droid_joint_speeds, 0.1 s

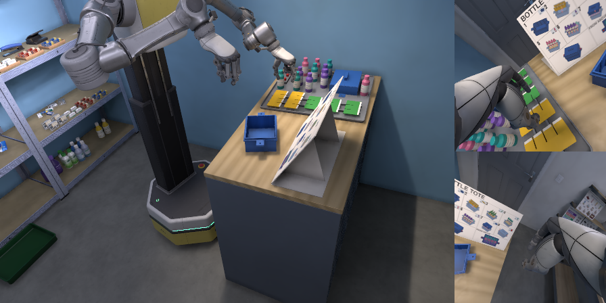R joints 63 57 -53 126 54 -91 75, 618 -166 1238, -5 1 -100, 100 4 -5, 12, tips 15 29 134, 17 68 135, 7 47 81, -11 43 71. L joints 0 53 -30 129 11 -75 62, 489 350 983, 0 0 -100, -98 -20 0, 36, tips 13 -16 131, 16 -88 134, 6 -47 79, -11 -43 71. Torso joints 912. Base. Camera 1274 -843 1700, -57 54 -62, 75 66 -11

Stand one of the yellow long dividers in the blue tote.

[0.01, -0.06, -0.03, 0.01, -0.04, -0.03, 0.05, 0.98, -0.006, -0.013, -0.020, 0.006, -0.076, -0.018, 0.001, -0.001, -0.010, -0.008, 0.010, -0.017, -0.50, -0.12, 0.04, -0.26, -0.43, 0.47, 0.09, 0.69, 0.004, -0.069, 0.020, 0.010, 0.067, 0.034, 0.000, 0.000, -0.010, 0.000, 0.008, -0.017, -0.001, 0.000, 0.000, 0.00]
